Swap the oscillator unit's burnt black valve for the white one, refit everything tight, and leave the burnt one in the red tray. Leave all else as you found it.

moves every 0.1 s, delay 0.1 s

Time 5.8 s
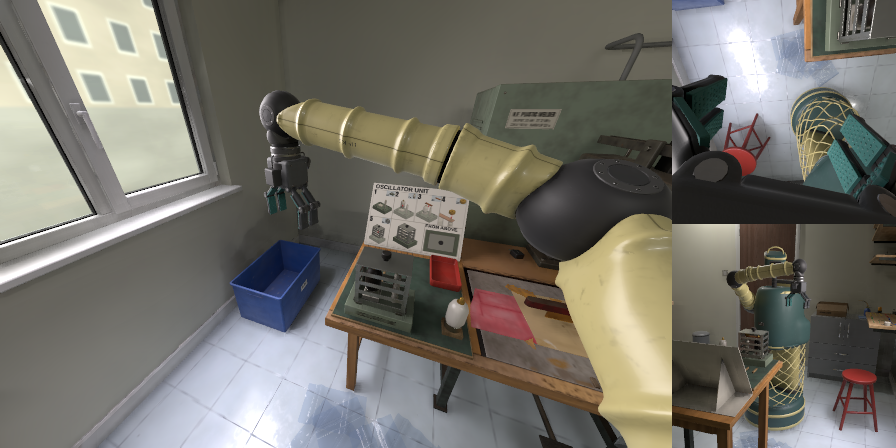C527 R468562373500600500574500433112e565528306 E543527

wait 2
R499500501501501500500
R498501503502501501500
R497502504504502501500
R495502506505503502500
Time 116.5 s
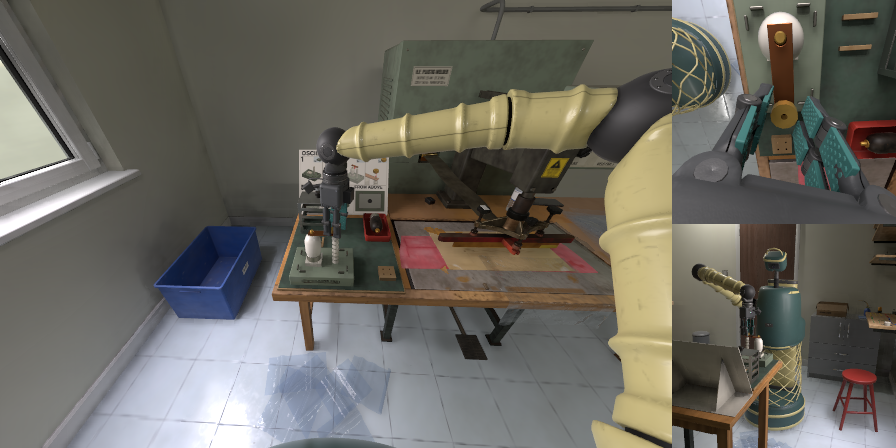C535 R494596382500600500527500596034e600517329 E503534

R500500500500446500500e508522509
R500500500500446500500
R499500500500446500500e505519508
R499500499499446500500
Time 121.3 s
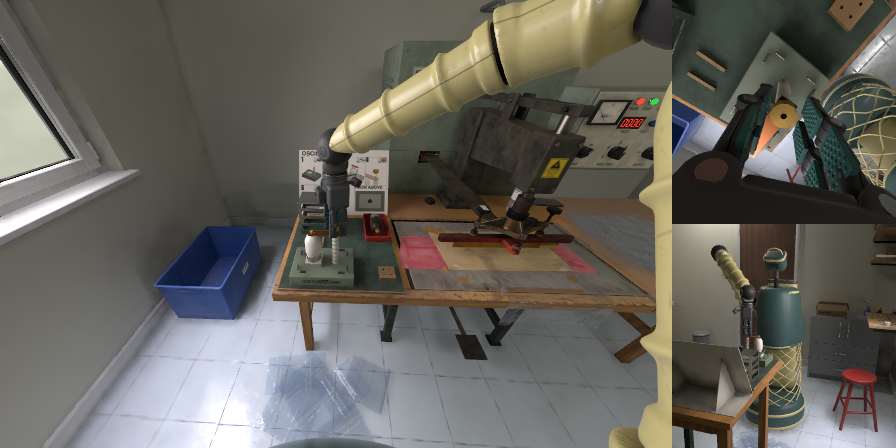C535 R494597382500600500539500408034e575485312 E503534

R500501500500443500500e529529519
R499500499500443500500
R500500500499443500500e523528516
R500500500499443500500e522529516
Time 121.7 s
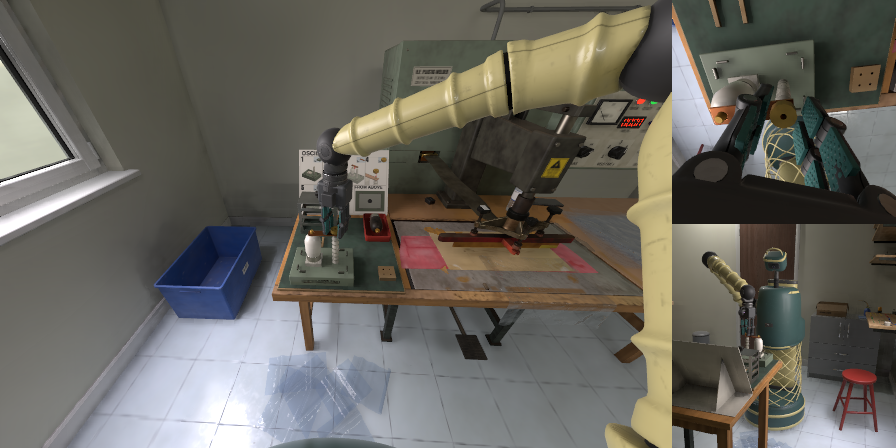C535 R494597382500600500595500468034e587496319 E503534

R500501500500444500500e519528515
R499500500500445500500
R499500499499445500500e514525512
R500500500499446500500
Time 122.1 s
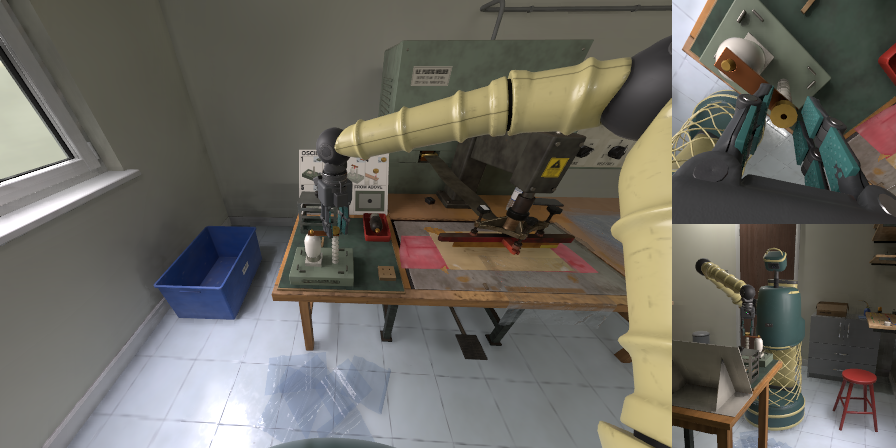C535 R494597382500600500587500550034e595508326 E503534

R500501500500446500500e512524511
R500500500500446500500
R500500500499446500500e509522510
R499500500499446500500
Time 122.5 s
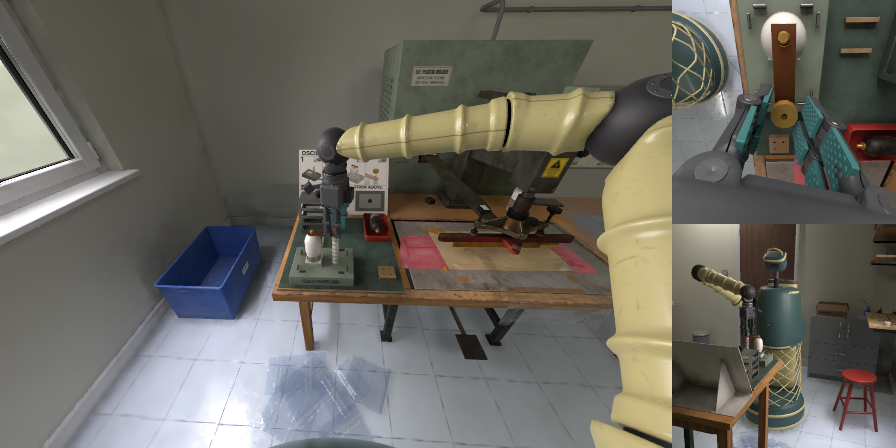C535 R494596382500600500523500597034e600518330 E503534

R499501500500446500500e508522508
R500500499500447500500
R500500500499448500500e506519507
R499500500499448500500
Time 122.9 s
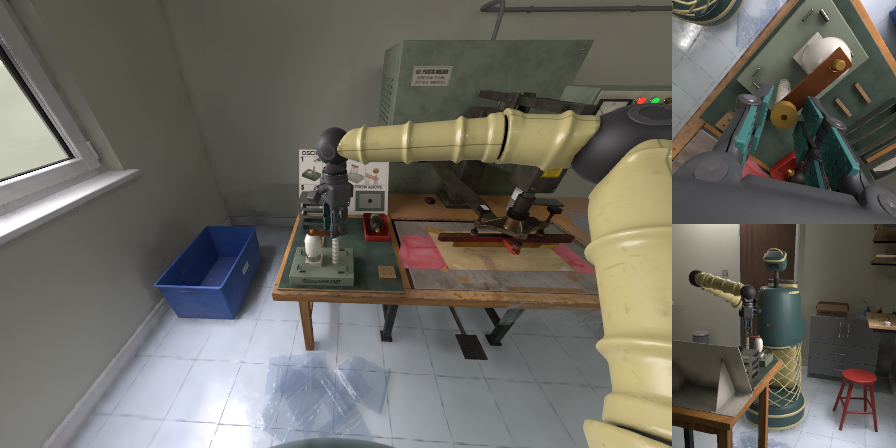C535 R494596382500600500446500584034e603526334 E503534

R499501500500448500500e505519507
R500500499500448501500
R500500500499448501500e504518506
R500499500500452500484
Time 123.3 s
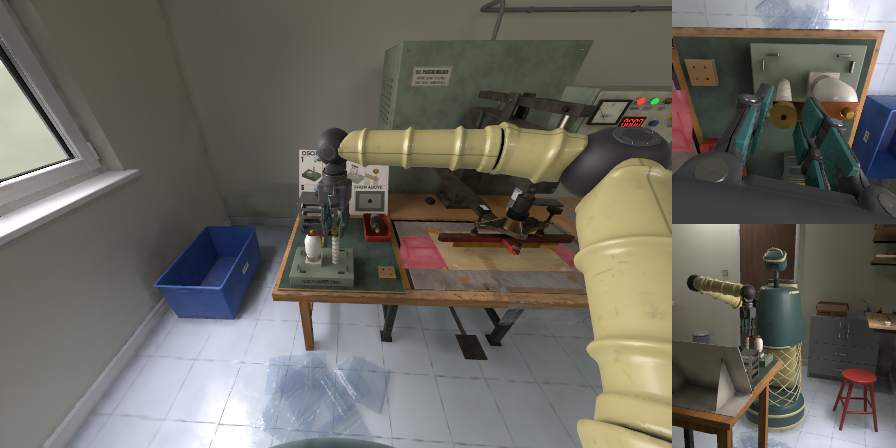C535 R494597382500600500402500521034e605534336 E503534

R500500500500470500500e501510503
hold
hold
R500500500500504500500
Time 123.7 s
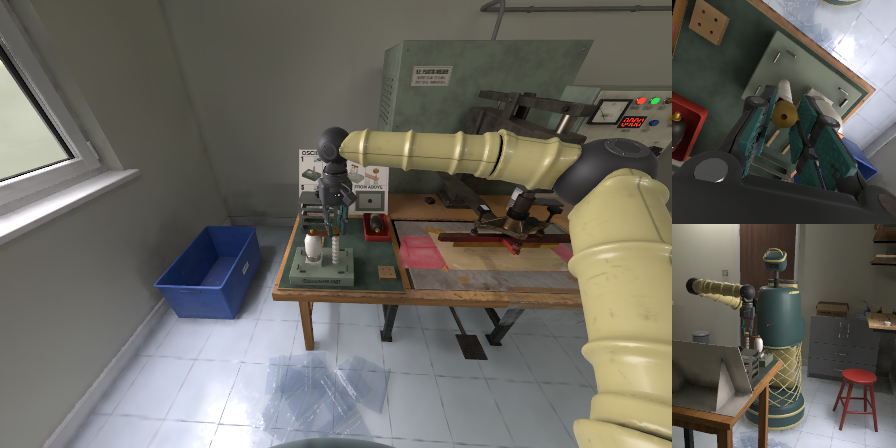C535 R494596382500600500403500475025e606539338 E503534

R500500500500522500492
R500500500500541500500e498488496
R500500500500550499500e497487496
R500500500500552499500
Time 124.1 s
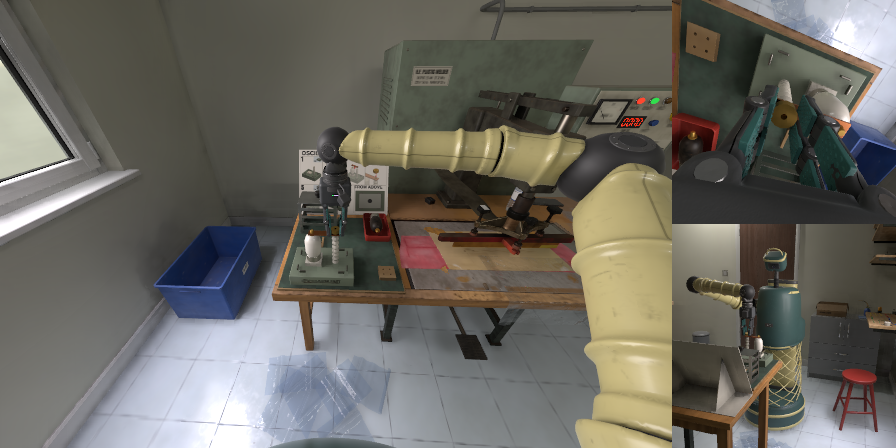C535 R494596382500600500400500506024e606536337 E503534

R500501500500552499500e496482494
R500501500500552499500e495483494
R500501500500552499500e494482494
R500501500500553499500e493481493
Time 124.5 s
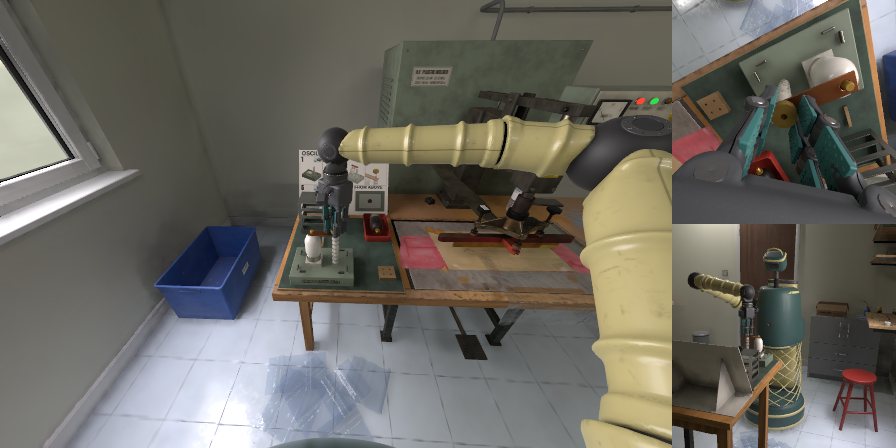C535 R494596382499600500426500568024e604529334 E503534

R500501500500554499500e492480493
R500501500500554499500e491479492
R500501500500554499500e490478492
R500501500500554499500e489478491
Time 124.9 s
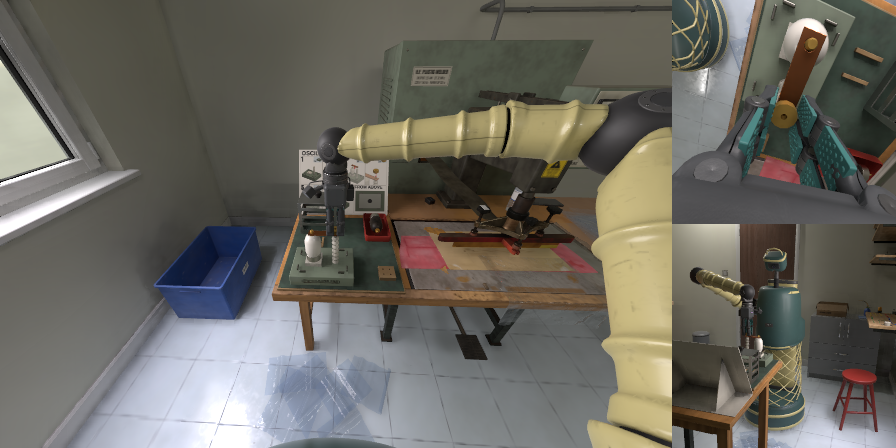C535 R494596382499600500508500600024e601520331 E503534

R500501500500554499500e488477491
R500501499500555499500e487477490
R500501499500555499500
R500501499500555499500e483475488
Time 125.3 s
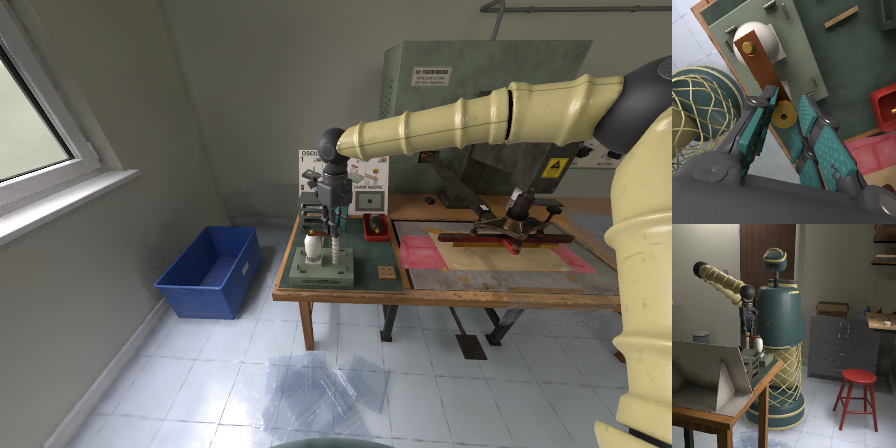C535 R494597382499600500578501562024e597511327 E503534

R500501499500556499500
R500501499500557499500e480474487
R500501499500557499500
R500501499500557499500e475473485
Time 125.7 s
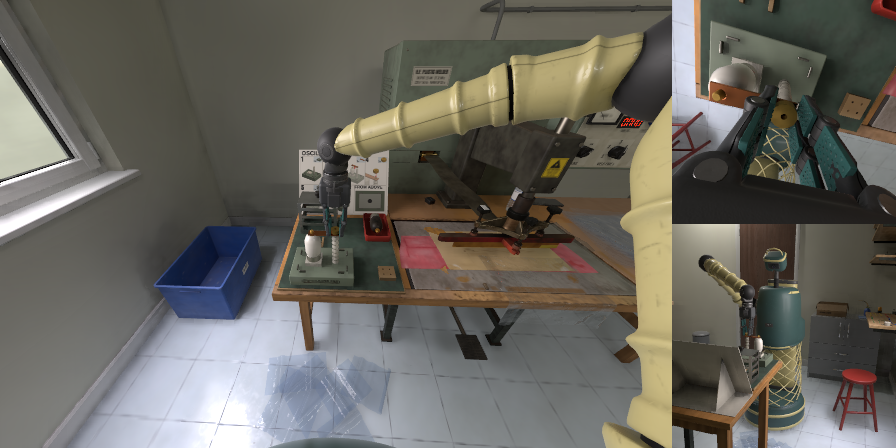C535 R494597382499600500599501483024e590500321 E503534

R500501499500557499500
R500500499500557499500e469474483
R500500499500553499500
R500500500500533499500
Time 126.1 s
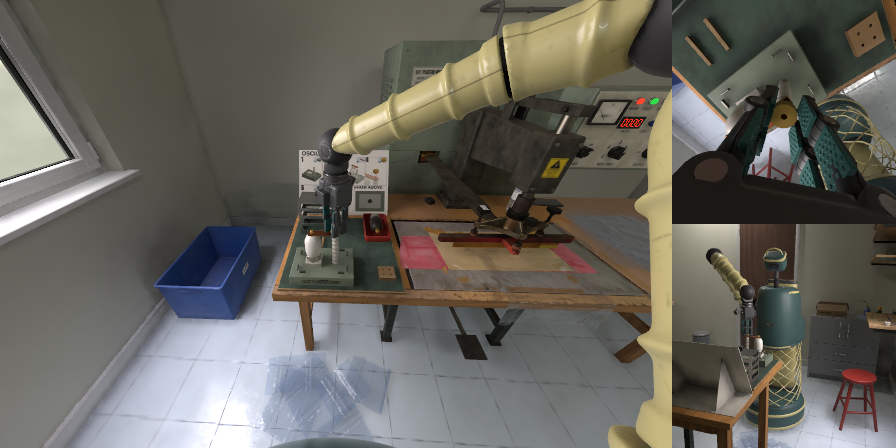C535 R494597382499600500560501420024e579488314 E503534

hold
hold
hold
R500500500500500500515
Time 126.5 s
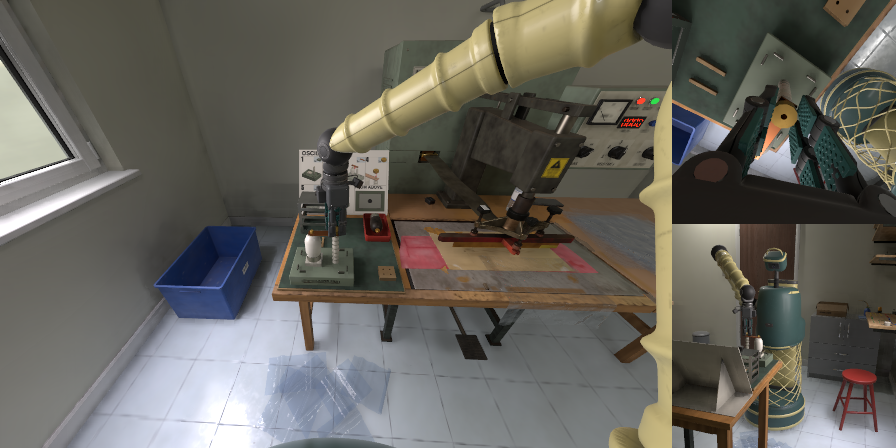C535 R494597382500600500525500403024e573484311 E503534

R500500500500500500510
hold
R499500499
R499500499500488500500e508507505
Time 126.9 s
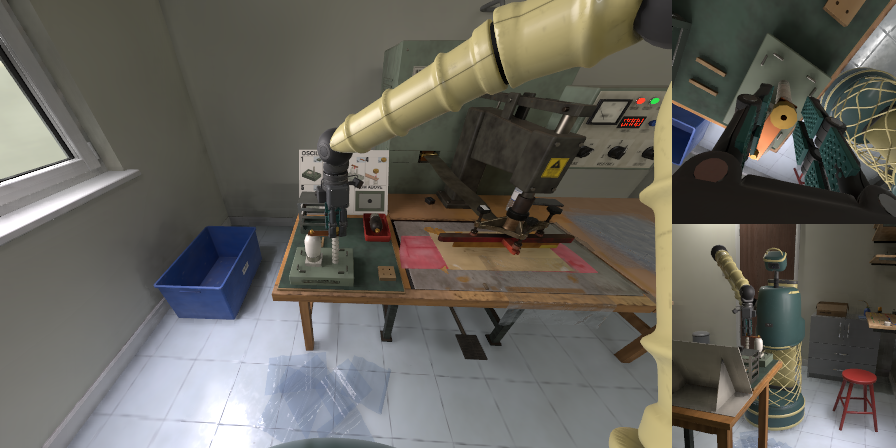C535 R494597382499600500524500403034e573484311 E503534

R499500500500467500500
R501501501500453500500e527523517
R500500500500449500500
R500500500499448500500e525526517
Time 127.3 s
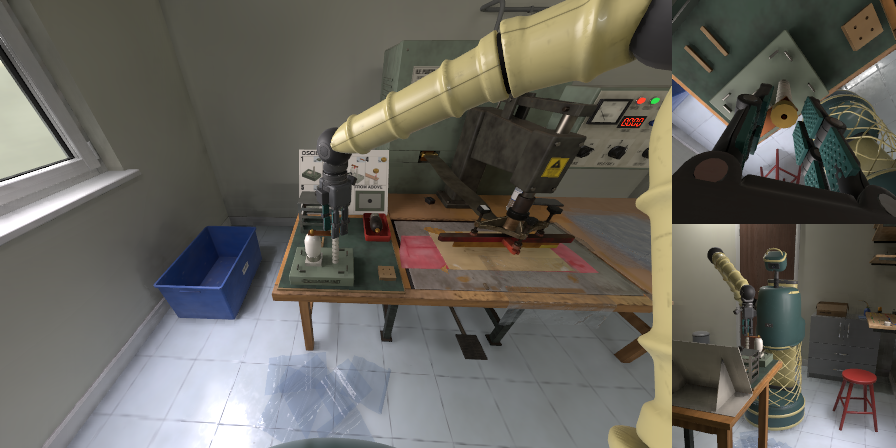C535 R494597382500600500554500416034e580489315 E503534

R499500500499448500500e524527517
R500501500500448500500e521526515
R500500500500448500500
R500500499500448500500e517525513
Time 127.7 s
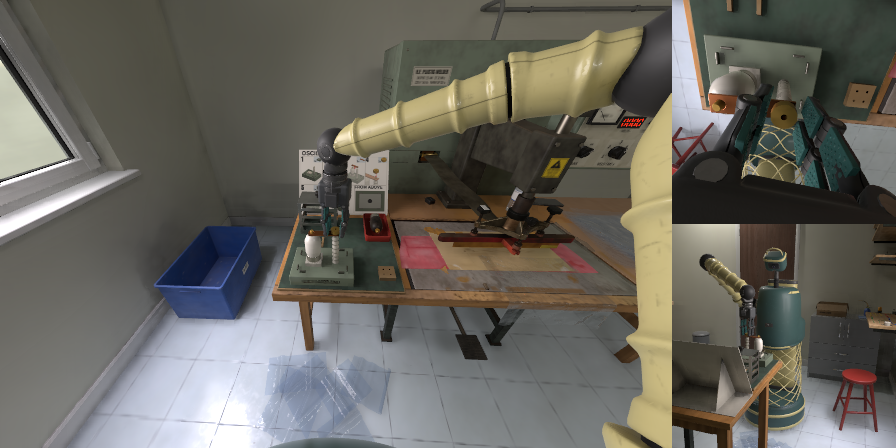C535 R494597382500600500598500478034e590500322 E503534

R499500500500448500500
R500501500499448500500e514525512
R500500500499448500500
R500501500500448500500e511523511
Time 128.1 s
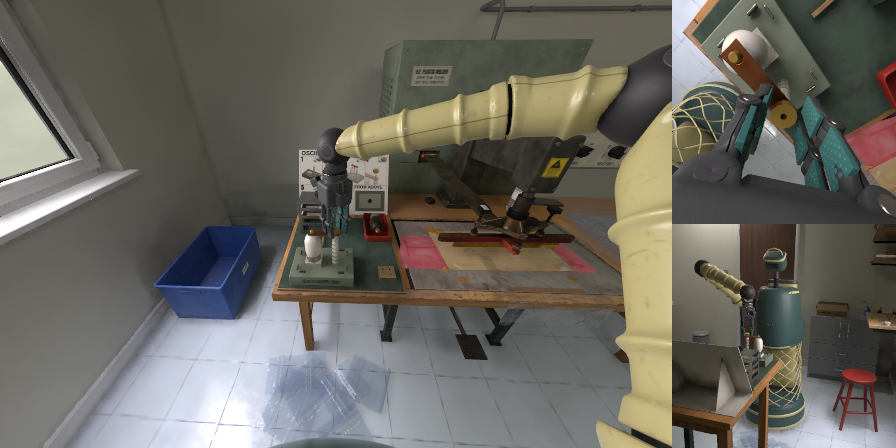C535 R494597382500600500584500554034e597511327 E503534

R500500500500448500500
R499500500500448500500e509522509
R499500499500448500500
R500501499499460500478e506517507
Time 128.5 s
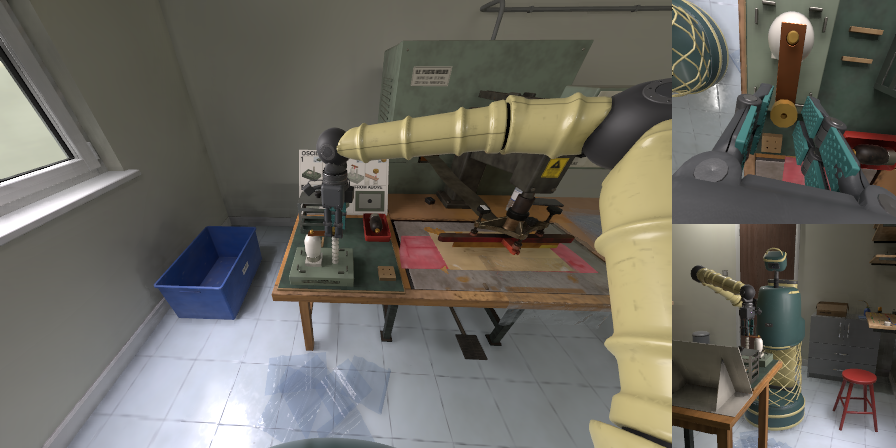C535 R494596382500600500512500599034e601520331 E503534

R500500500500481500500
R500500500500495500500
hold
hold
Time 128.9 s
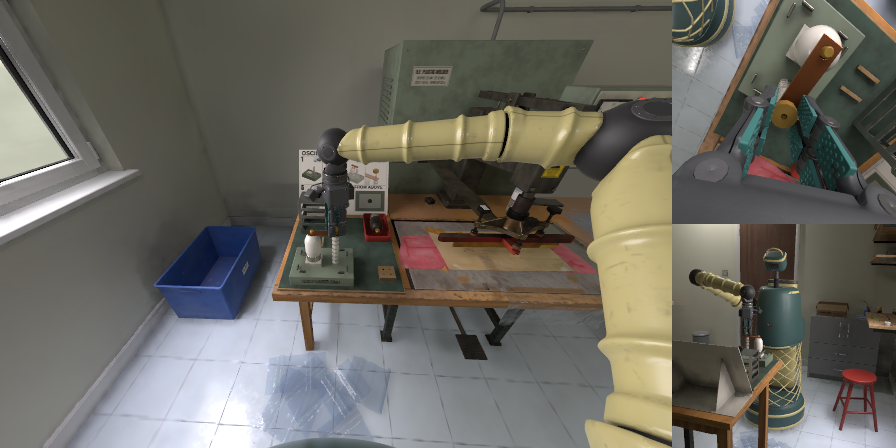C535 R494597382500600500475500597024e603524333 E503534

hold
R500500500500518500500
R500500500500535500500e495487495
R500500499500541500500
R500500500500541500500e493484494
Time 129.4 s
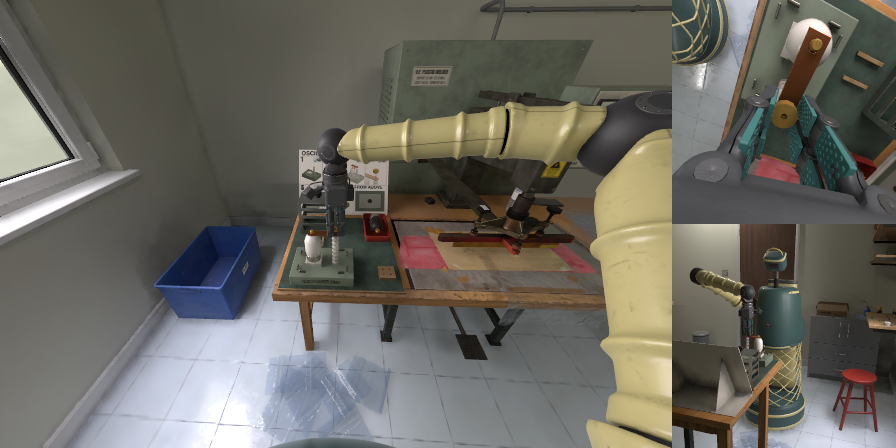C535 R494597382500600500492500600024e602522332 E503534

R500500500500541499500e493485494
R500500500500541499500
R500500500500541499500e491482492
R500500500500539499500
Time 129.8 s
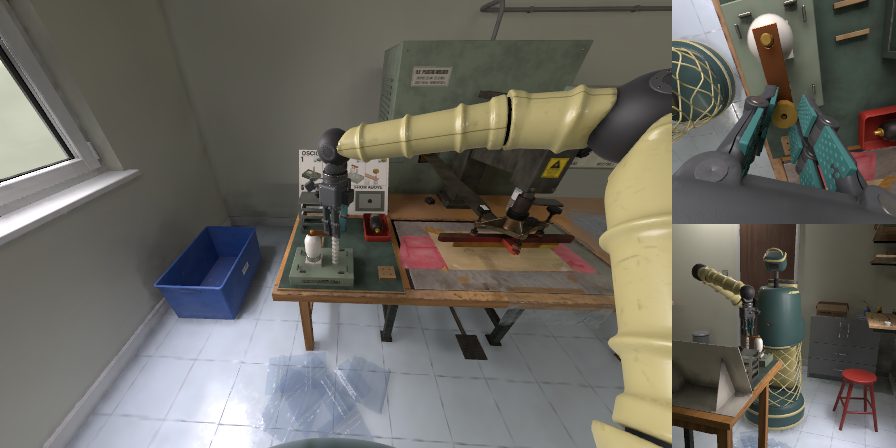C535 R494597382500600500558500581024e599514329 E503534

R500500500500531499500e492486494
R500500500500522499500
R500500500500518499500
R500500500500517499500
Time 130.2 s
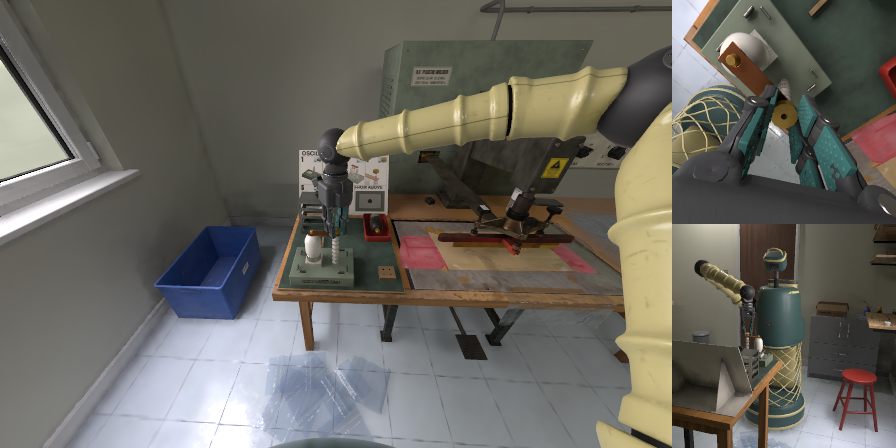C535 R494597382499600500587501549024e596509326 E503534

R500500500500516499500e496494497
R500500500500516499500
R500500500500517499500
R500500500500517499500
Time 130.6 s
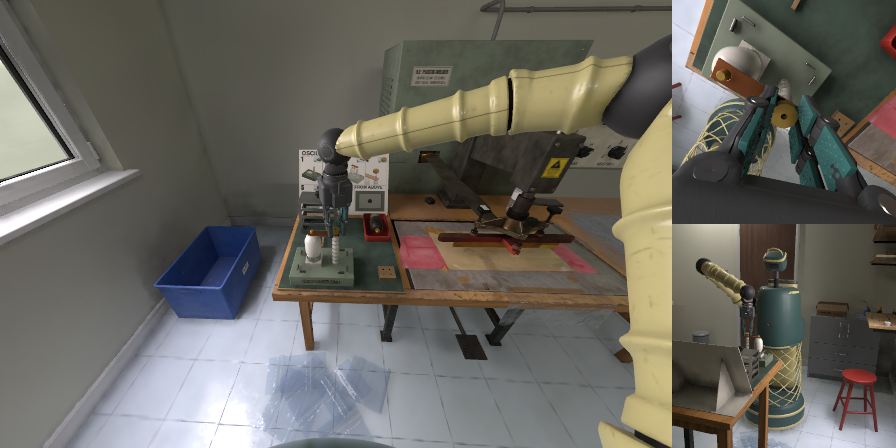C535 R494597382499600500597501523024e594506324 E503534

R500500500500517499500e494492496
R500500500500517499500
R500500500500517499500
R500499500500517499500e494492496
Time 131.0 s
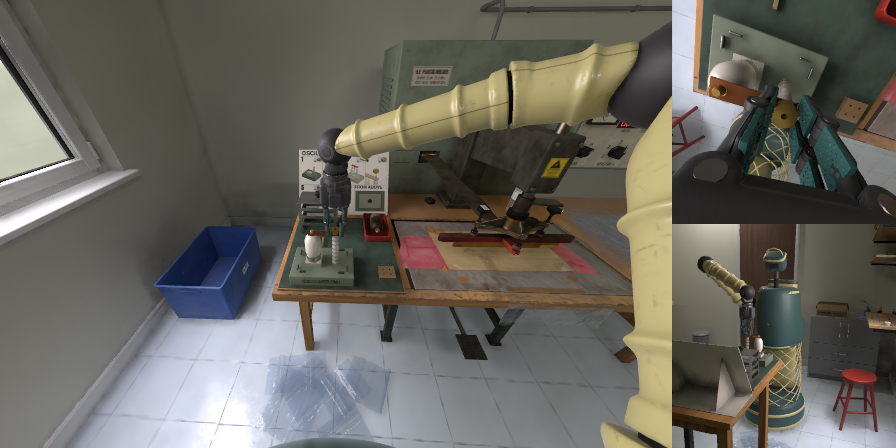C535 R494597382499600500600501497024e592502323 E503534

R500499500500517499500
R500499500500517499500
R500499500500513499500
R499500500500495500500
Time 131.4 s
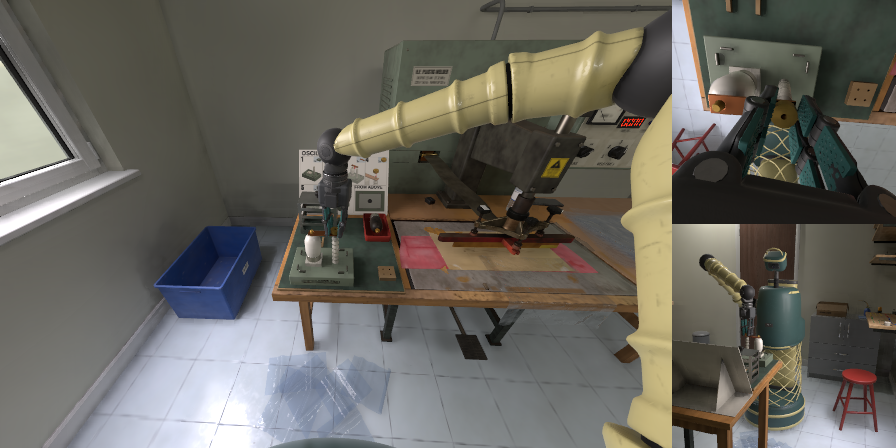C535 R494597382499600500596501474024e589499321 E503534

hold
hold
hold
hold
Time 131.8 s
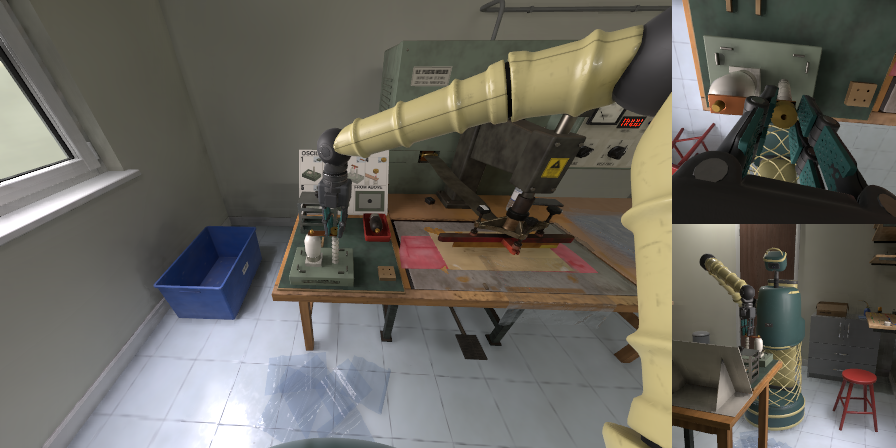C535 R494597382499600500597500477024e589499321 E503534

R500500499500499500514
hold
hold
hold
R499496500e503502500
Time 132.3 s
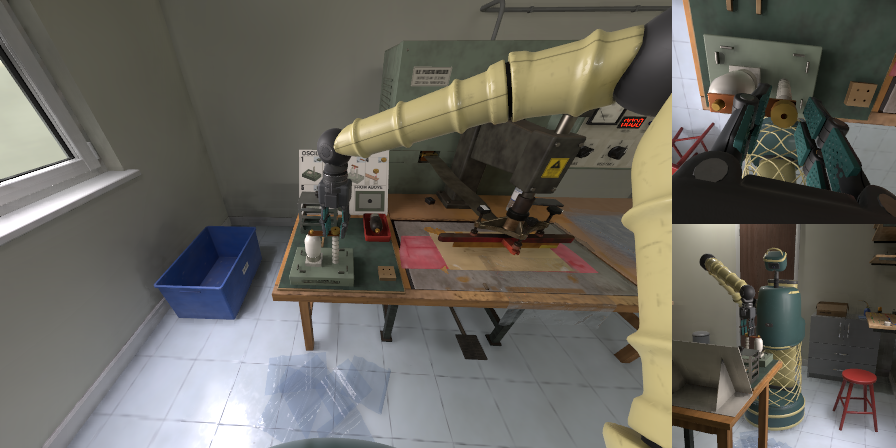C535 R494597382499600500597500478038e589499321 E503534

R499488500
R499481505500499500500
R496478514500497500500
R491483529500495500500e488507511
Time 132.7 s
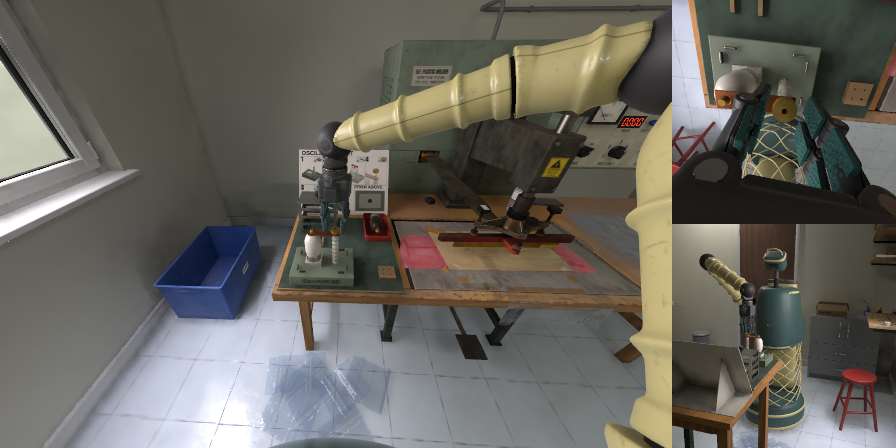C535 R494593382499600500598501478038e589498320 E503534

R485493546500492500500e478517524
R481500557500490500500e469524531
R480502562500489499500e463528532
R479502564501488499500e459531531
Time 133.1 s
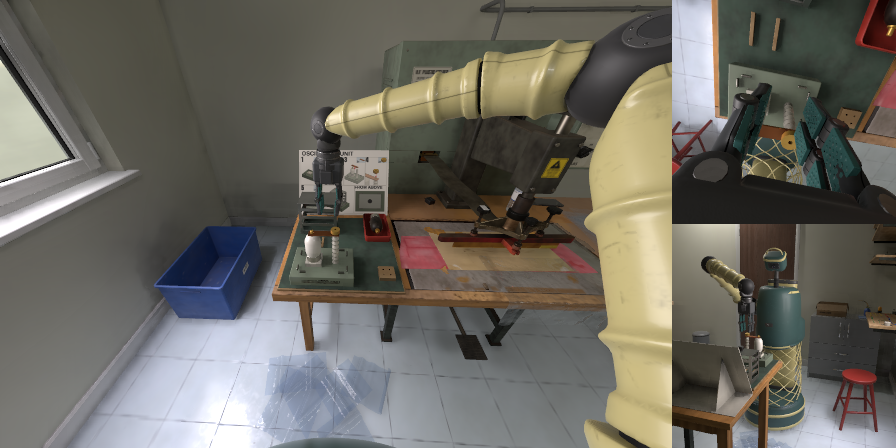C535 R488588400499600499599501489038e581505328 E503534

R479501565501488500500e456533529
R481503563501489500504e453535527
R484504559502491500500e454536524
R489505549502494500509
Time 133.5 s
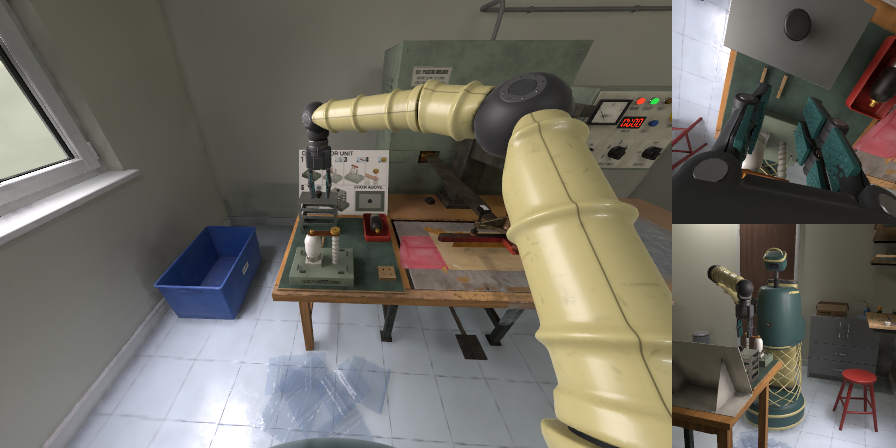C535 R479588428500600498600500507039e561519342 E503534

R495505534
R499504520
R500502508
hold
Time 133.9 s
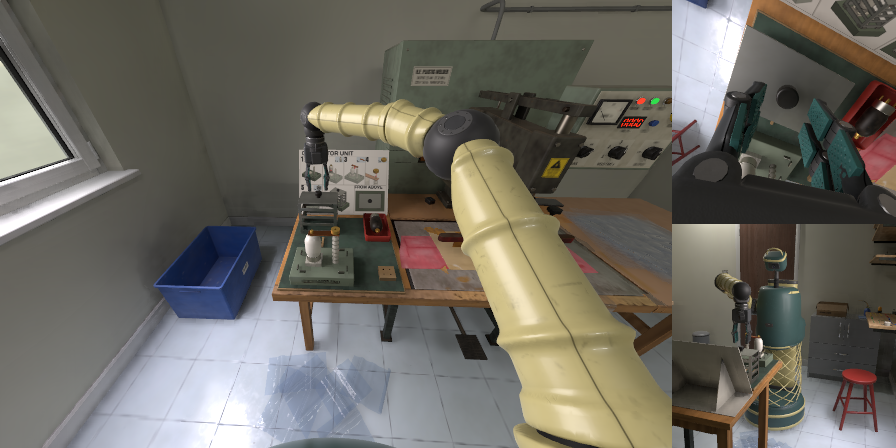C535 R477590443500600499599501512048e548530347 E503534

R500500500
hold
R500502501
R500506502
